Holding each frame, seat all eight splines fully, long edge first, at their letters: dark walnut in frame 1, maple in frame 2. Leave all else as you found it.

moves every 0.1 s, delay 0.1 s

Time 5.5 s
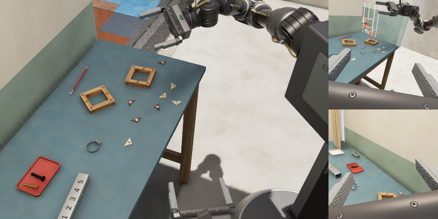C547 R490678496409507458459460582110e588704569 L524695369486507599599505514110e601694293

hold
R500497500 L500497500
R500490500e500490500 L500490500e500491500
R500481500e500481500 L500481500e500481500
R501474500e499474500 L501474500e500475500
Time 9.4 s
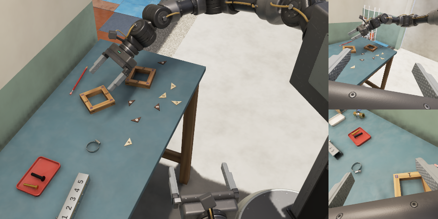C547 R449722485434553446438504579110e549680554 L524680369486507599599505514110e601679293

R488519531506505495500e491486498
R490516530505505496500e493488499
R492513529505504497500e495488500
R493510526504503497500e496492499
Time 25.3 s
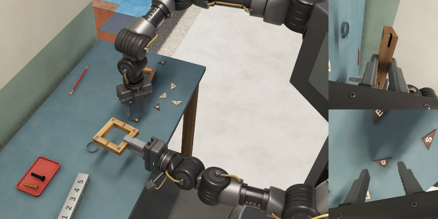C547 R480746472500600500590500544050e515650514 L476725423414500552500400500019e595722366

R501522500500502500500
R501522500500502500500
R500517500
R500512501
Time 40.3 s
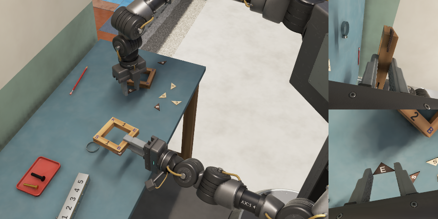C547 R475738492500600500583501555038e520646526 L476725424414500552500400500019e588715354

R517461471499548501500e501473496 L508499515
R520470467499548501500e500478494 L507499515
R521475463499549501500e498479489 L506500515
R522478462498550501500e497481486 L506500515
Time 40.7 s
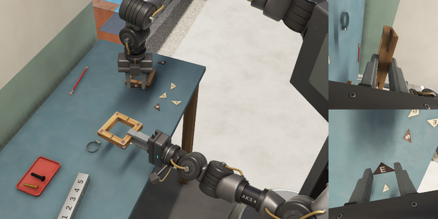C547 R482724480497600499600503494038e521636525 L479724430414500552500400500019e589716357

R522479462497549501500e497479484 L507500515
R522478462497549501500e497480483 L507499516
R522479462496548501500e497478479 L507499516
R521481463496548501500e497479478 L506500515
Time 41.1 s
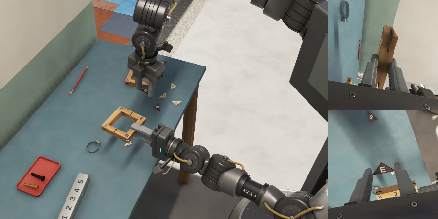C547 R490715466494600499575503434038e520628519 L481724437414500552500400500019e589717361

R519487466496545501500e496486478 L506500514
R513503473497534500500e494499482 L506500513
R507518483498522500500 L505500511
R501527492499511500500
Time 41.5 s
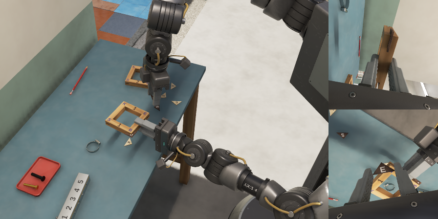C547 R497713454492600498531501405038e518623511 L483724442414500552500400500019e590718364

R498526497 L500500503
R497523499
R498518499 L501499500
R499510500e498511501
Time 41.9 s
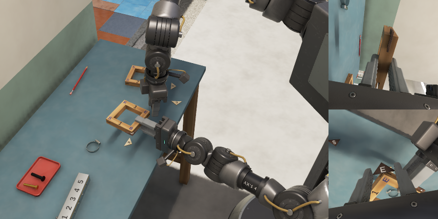C547 R496723452492600498525500403038e515629508 L483725443414500552500400500019e590718366

hold
R500500500
hold
hold
R499500499
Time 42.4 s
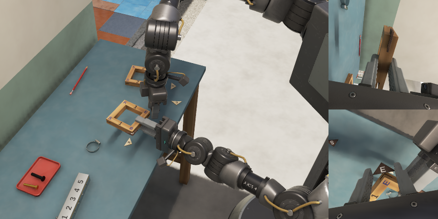C547 R496724452492600498525500403038e515632508 L483725443414500552500400500019e590718365

R496500498
R494500498499499500500
hold
R498501500
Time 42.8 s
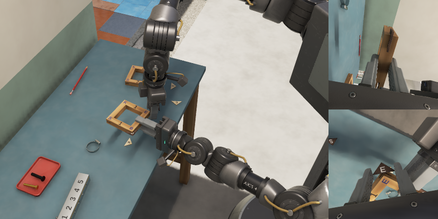C547 R495724452492600498525500403038e515632507 L483725443414500552500400500019e590718365

R499502500
hold
R499502500
R499503499500500500500
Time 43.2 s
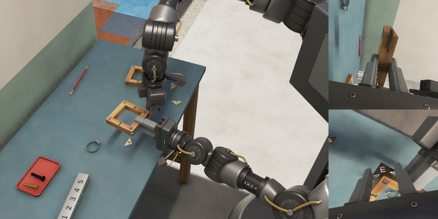C547 R494725452493600497526499403038e515633508 L483725443414500551500400500019e590718366

R499503500501500499500
R499502499501500498500
R499500499501500496500
R498499499501500496500
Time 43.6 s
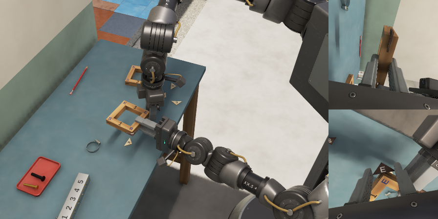C547 R494726452494600498526499403038e514633507 L483725443414501551500400501019e590718366

R497498500501500496500
hold
hold
R500500499
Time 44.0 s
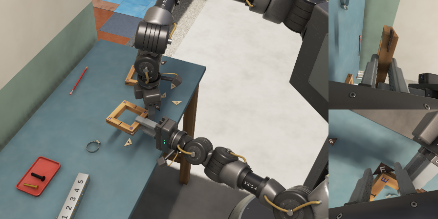C547 R493725452499600499526499403038e514633505 L483725443414500552500400500019e590718366

hold
hold
R500500500500500500510
R500500500500500500506
hold
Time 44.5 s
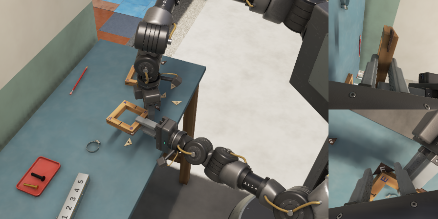C547 R493725451499600499526499403041e514633504 L484725443414500552500400500019e590718365

hold
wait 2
R501499500
R505500501500501499500
R509501502500502499500
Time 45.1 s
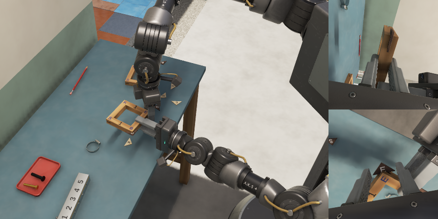C547 R493725451499600499526499403044e514633504 L483725443414500552500400500019e590718365

R511502503
R510502503
hold
hold
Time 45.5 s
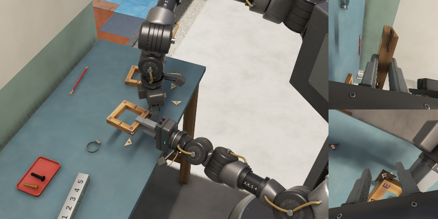C547 R496726452500600499524499403044e514634506 L484725443414500552500400500019e590718365

R501500499500500500479
hold
hold
hold
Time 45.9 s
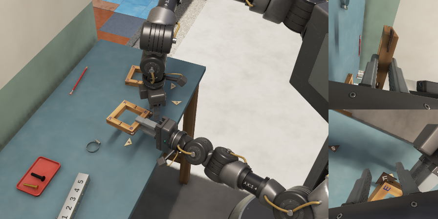C547 R497726452500600499524499403037e514634506 L483725443414500552500400500019e590718365

hold
R499500500
R497500500
R495500499
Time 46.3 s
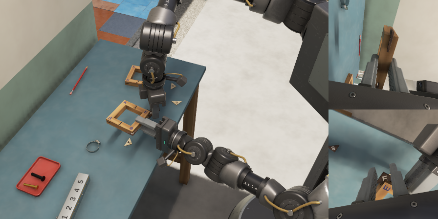C547 R497726452500600499524499403023e514634506 L484725443414500552500400500019e590718365

R495500499
R496500499
R497499499
R498499499
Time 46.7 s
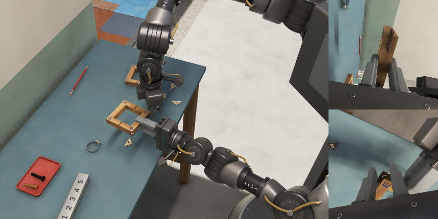C547 R495726452500600499524499403024e514634506 L483725443414500552500400500019e590718365

hold
hold
R504500501
R509499503500500500526
R516498509500498500500
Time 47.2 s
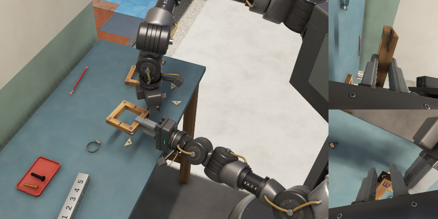C547 R495726452500600499524499403023e514634506 L483725443414500551500400500019e590718366

R520497517500495500500e506496518
R516500532500487500500e511496532
R509503546500480500500
R503507555500476500500
